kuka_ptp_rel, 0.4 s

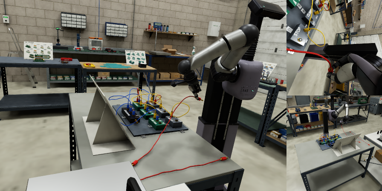R joints 136 -1 -71 127 23 -87 99, 168 -316 222, 20 45 -87, -92 40 -1, 3, tips 12 29 104, 13 50 105, 6 38 52, -8 35 48. Torso joints 829. Base. Camera 1104 -745 503, -95 15 -29, 13 99 8

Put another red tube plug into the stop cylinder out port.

PTP_REL {A1 -5.64, A2 1.48, A3 -17.48, A4 5.61, A5 -3.31, A6 12.40, A7 6.90}
GRIP(0.4)
SET_ring({ring_x 0.0, ring_y 0.9, ring_z -0.9})
